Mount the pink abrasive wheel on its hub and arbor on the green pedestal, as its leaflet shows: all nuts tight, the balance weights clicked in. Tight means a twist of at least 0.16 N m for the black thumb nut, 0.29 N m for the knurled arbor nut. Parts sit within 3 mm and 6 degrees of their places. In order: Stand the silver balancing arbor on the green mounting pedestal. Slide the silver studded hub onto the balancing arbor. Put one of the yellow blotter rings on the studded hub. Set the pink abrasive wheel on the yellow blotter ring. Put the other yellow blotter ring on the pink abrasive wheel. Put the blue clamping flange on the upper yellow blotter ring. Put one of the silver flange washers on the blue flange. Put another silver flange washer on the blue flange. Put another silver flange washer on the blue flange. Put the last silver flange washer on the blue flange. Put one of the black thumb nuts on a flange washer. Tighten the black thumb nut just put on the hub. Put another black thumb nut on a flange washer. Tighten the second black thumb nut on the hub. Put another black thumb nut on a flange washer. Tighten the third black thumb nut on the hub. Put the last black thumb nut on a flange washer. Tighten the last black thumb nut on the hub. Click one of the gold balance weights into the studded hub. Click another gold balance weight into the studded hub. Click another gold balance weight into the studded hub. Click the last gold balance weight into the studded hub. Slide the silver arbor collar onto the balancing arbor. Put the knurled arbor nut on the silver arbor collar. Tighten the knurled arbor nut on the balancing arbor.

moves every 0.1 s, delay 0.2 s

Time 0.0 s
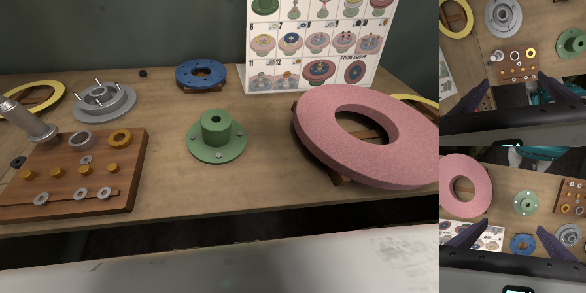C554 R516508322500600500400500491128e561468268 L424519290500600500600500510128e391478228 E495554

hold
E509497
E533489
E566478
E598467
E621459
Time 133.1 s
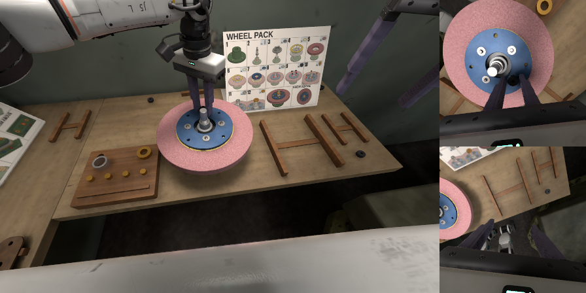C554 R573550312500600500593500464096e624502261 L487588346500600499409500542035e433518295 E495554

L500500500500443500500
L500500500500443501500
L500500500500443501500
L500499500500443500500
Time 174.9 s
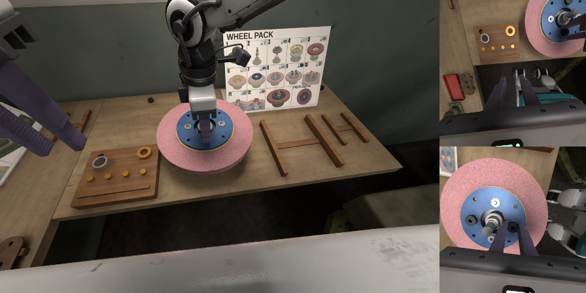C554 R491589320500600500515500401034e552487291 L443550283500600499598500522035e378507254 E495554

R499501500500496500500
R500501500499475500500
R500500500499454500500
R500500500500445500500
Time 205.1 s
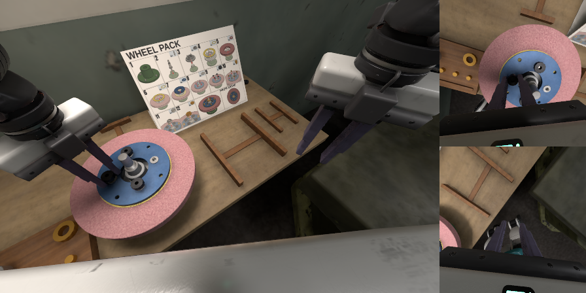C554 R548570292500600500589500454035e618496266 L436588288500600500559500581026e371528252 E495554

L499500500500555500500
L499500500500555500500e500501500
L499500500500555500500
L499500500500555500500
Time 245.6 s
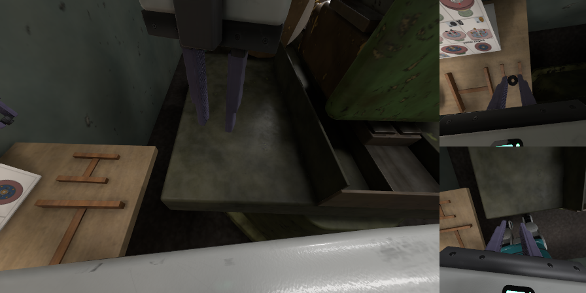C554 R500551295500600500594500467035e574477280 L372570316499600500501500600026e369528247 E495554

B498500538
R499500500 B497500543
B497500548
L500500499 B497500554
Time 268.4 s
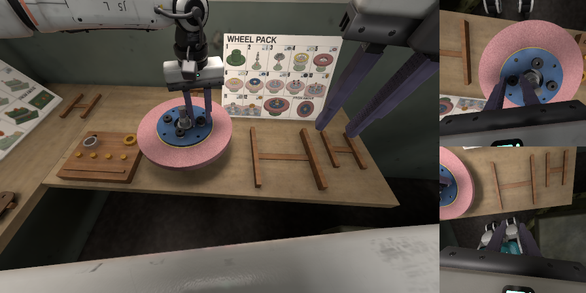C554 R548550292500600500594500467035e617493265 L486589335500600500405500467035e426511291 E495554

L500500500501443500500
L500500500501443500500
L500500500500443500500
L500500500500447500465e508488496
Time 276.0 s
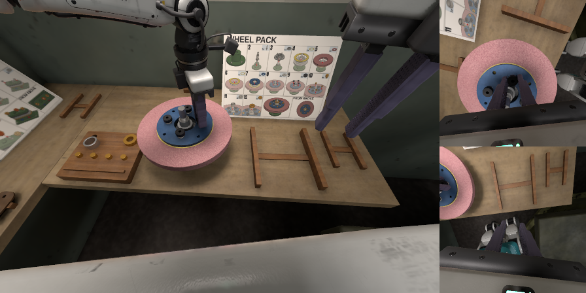C554 R548551292500600500594500467035e617493265 L486589335500600500538500407026e430503289 E495554

L500500500500556500500
L500500500499557500500
L500500500499557500500e497508502
L500500500500557500500
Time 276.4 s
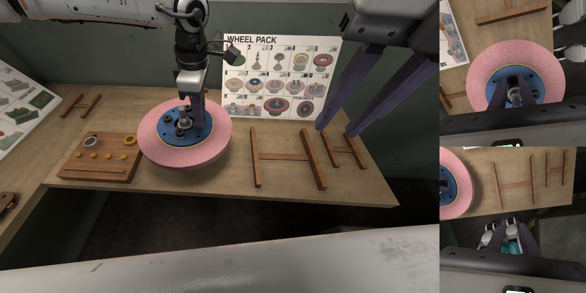C554 R548551292500600500594500467035e617493265 L486589335500600500480500402026e428506290 E495554

L500500499500558500500
L500500499499558500500
L500500499499557500500
L500500499499557500500
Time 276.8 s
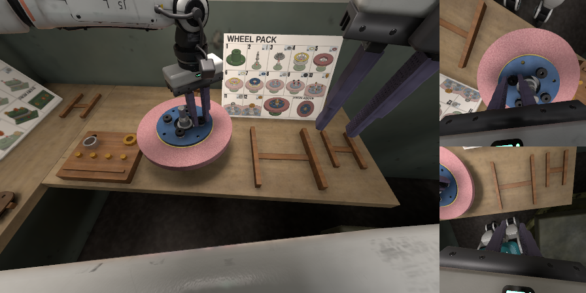C554 R548550292500600500594500467035e617493264 L486589335500600500411500454026e427510291 E495554

L500499499499557500500
L500499499499557500500
L500499500500557500500e498504501
L500499500500557500500
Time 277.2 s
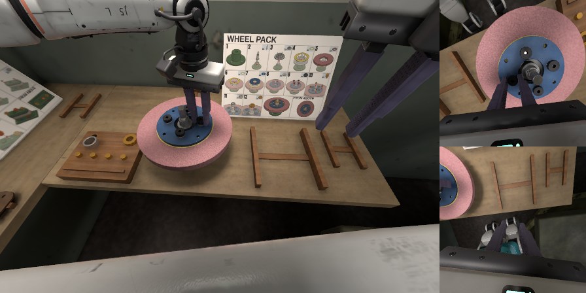C554 R548550292500600500594500467035e617493264 L486589335500600500408500539026e425514292 E495554

L500499500499558500500
L499499500499558500500
L499499500500557500500
L499499500499557500500
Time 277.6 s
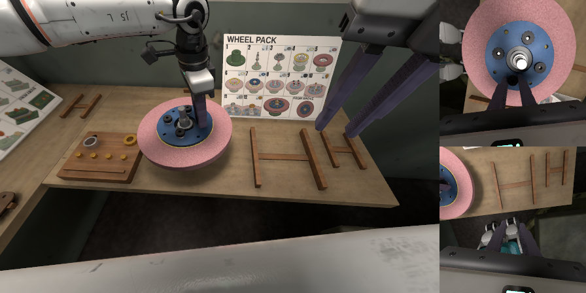C554 R548551292500600500594500467035e617493265 L486589335500600500473500596026e425518293 E495554

L500499500499557500500
L500499500500557500500e500501500
L500499500500557500500
L500499500500557500500
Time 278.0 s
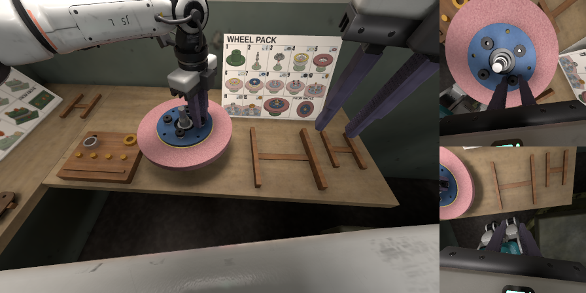C554 R548551292500600500594500467035e617494265 L486590335500600500557500582026e424521294 E495554

L500499500500558500500
L500499500499558500500
L500499500499557500500
L500499500500553500510
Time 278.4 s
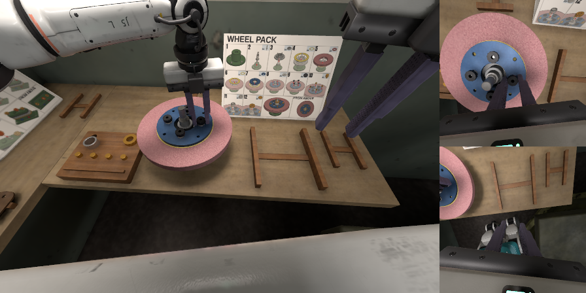C554 R548550292500600500594500467035e617493264 L486589335500600500600500507026e423522294 E495554

L500499500500533500508
L500499500500511500500
hold
L500500500500496500500
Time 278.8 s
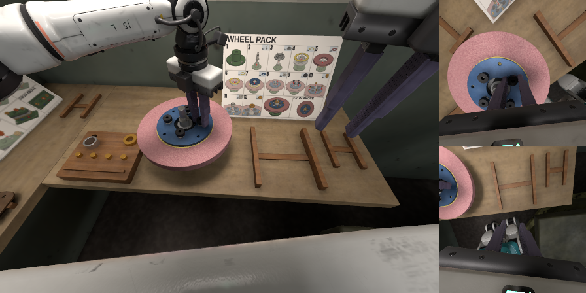C554 R548550292500600500594500467035e617493264 L486589335500600500580500440026e424524294 E495554

L500501500500477500500
L500501500500457500500
L500500499500449500500e500494499
L500500499500448500500
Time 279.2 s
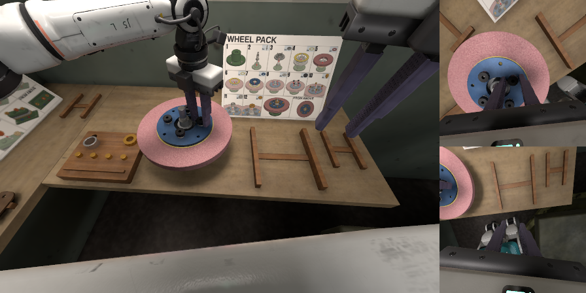C554 R548550292500600500594500467035e617493265 L486589335500600500587500451034e424524294 E495554

L500500500500448500500
L500500500500447500500
L500500500500447500500
L500500500500448500500e501493499
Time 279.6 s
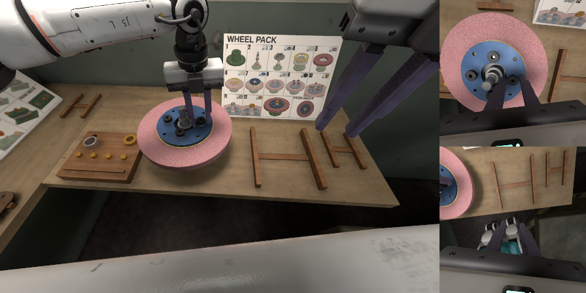C554 R548550292500600500594500467035e617493265 L486589335500600500596500529034e424522294 E495554

L500500500500448500500
L500500500500447500500
L500500500500447500500
L500500500501448500500
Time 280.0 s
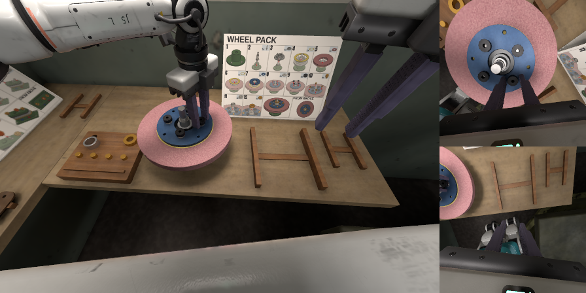C554 R548551292500600500594500467035e617493265 L486589335500600500545500589034e424520294 E495554

L500500500501448500500
L500500500500447500500e502492498
L500500500500447500500
L500500500500448500500
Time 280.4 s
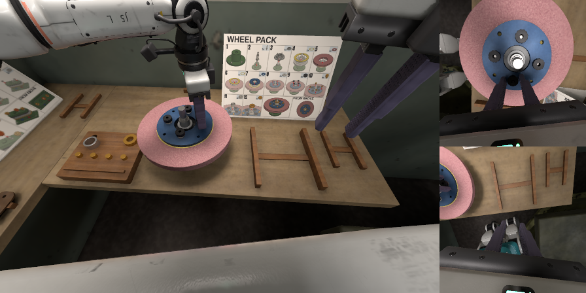C554 R548551292500600500594500467035e617494265 L486589335500600500466500594034e424518293 E495554

L500500500500448500500
L500500500500451500494
L500500500500470500500
L500500500500490500500
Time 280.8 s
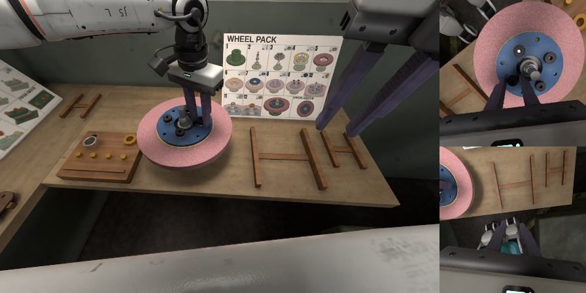C554 R548550292500600500594500467035e617493265 L486589335500600500408500540034e425514292 E495554

L500500500500499500494
hold
hold
hold
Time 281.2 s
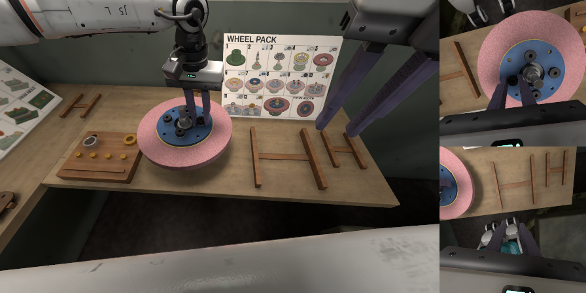C554 R548550292500600500594500467035e617493265 L486589335500600500401500514027e425513292 E495554

L500499500500500500494
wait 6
L500499500500522500500
L500499500500544500500
L500499500500550500500
L500499500500550500500e499503501
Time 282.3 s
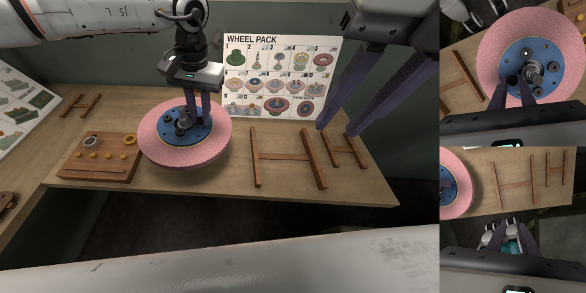C554 R548550292500600500594500467035e617493264 L486589335500600500407500537026e425514292 E495554

L500499500500551500500
L500499500500551500500
L500499500500551500500
L500499500500551500500
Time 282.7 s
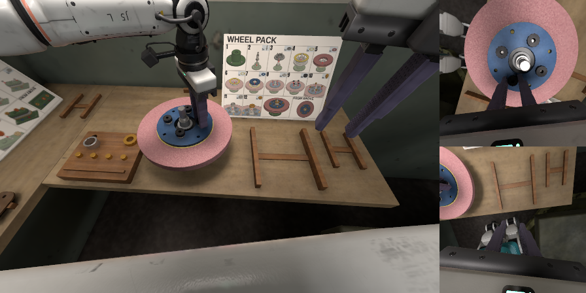C554 R548551292500600500594500467035e617493265 L486590335500600500460500592026e425517293 E495554

L500499500499551500500
L500499500499549500500
L500499500500540500500
L500499500500531500500
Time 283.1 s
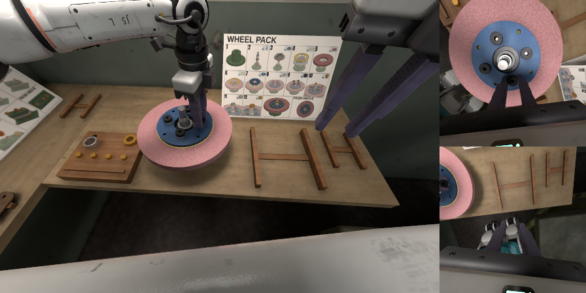C554 R548551292500600500594500467035e617494265 L486590335500600500536500593026e424520294 E495554

L500498500499527500500
L500498500499526500500
L500498500500526500500e501498500
L500498500500526500500
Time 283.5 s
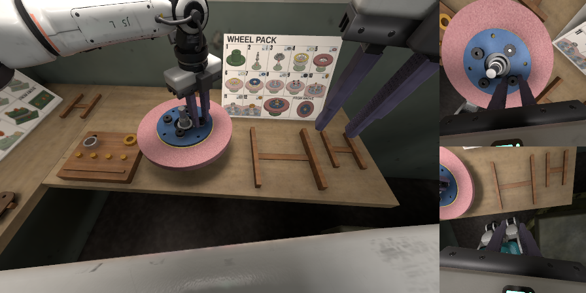C554 R548551292500600500594500467035e617494264 L486590335500600500576500566026e424522294 E495554

L500498500500527500500
L500498499500525500500
L500499499500516500504
hold
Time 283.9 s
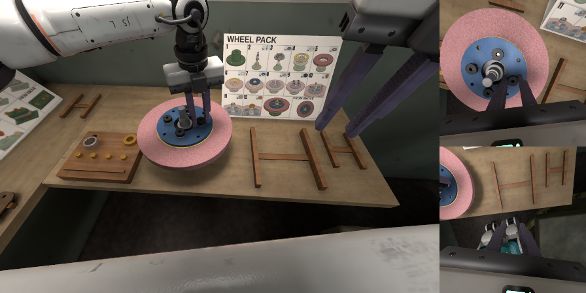C554 R548551292500600500594500467035e617493264 L486589335500600500595500531028e424522294 E495554

hold
hold
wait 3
L500499500500500500510
L500499500500500500508
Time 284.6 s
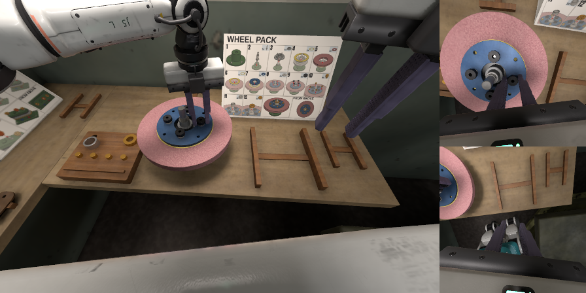C554 R548551292500600500594500467035e617494264 L486589335500600500597500523027e424522294 E495554

L500500500
hold
hold
hold
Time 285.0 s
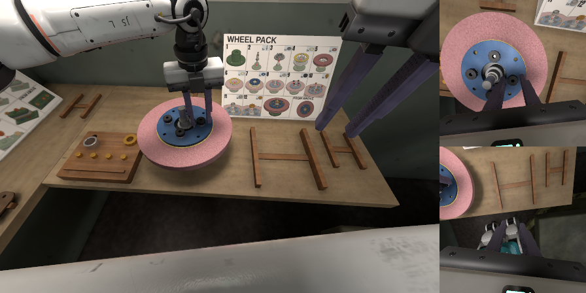C554 R548551292500600500594500467035e617493265 L486589335500600500597500523037e424522294 E495554

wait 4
L500501500
hold
hold
hold
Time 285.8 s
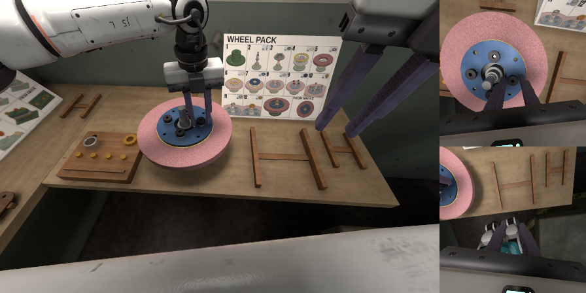C554 R548551292500600500594500467035e617494265 L486590335500600500597500523035e424522294 E495554

L499487498
L496475494500499500495
L487477478500496500500
L477486463500493500500
L469494459500491500500
